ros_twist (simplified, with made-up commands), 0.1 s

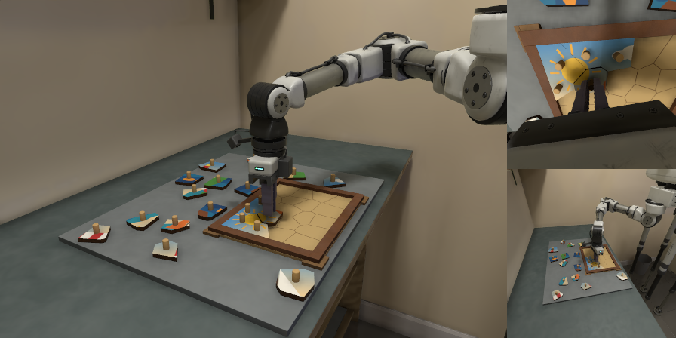R 616 41 47, -1 0 -100, 16 -99 0, 10. Base. Camera 294 650 390, 48 -81 -35, -86 -50 -1

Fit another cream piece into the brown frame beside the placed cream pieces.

twist: {linear: {x: 0.000, y: 0.003, z: -0.006}, angular: {x: 0.00, y: 0.00, z: 0.00}}
gripper: {position: 0.000}
cmd_vel: {linear: {x: 0.000, y: 0.000}, angular: {z: 0.00}}
